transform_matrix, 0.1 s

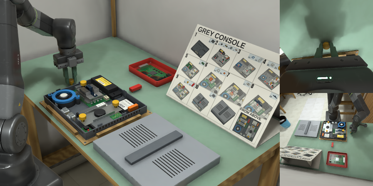R 464 201 19, 0 0 -100, 98 -22 0, 23. Base. Camera -286 -892 734, 63 58 -52, 68 -73 0
matrix: 0.215 0.977 0.000 0.464 0.977 -0.215 -0.002 0.201 -0.002 0.001 -1.000 0.019; gripper: 0.023
base: 0.000 0.000 0.000

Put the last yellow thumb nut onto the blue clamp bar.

matrix: 0.215 0.977 0.000 0.464 0.977 -0.215 -0.002 0.201 -0.002 0.001 -1.000 0.044; gripper: 0.000
